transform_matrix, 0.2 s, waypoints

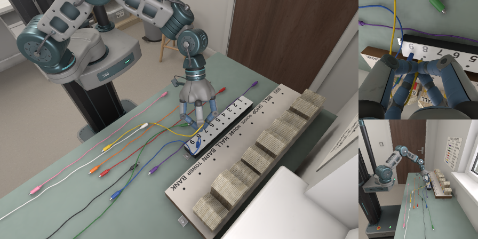R 600 52 834, 37 -29 -88, 71 71 6, 5, tips 0 -11 153, 9 0 153, 0 13 154, -14 0 156. Camera 841 -270 1404, -43 41 -80, 74 68 -5
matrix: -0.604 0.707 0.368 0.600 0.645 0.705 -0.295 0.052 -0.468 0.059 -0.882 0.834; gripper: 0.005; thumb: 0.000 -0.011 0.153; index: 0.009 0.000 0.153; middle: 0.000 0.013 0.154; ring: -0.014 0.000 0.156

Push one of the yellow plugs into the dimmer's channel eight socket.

matrix: -0.601 0.708 0.371 0.614 0.646 0.704 -0.295 0.051 -0.470 0.062 -0.880 0.827; gripper: 0.000; thumb: 0.000 0.002 0.146; index: -0.013 0.000 0.138; middle: 0.000 -0.013 0.137; ring: 0.015 0.000 0.136
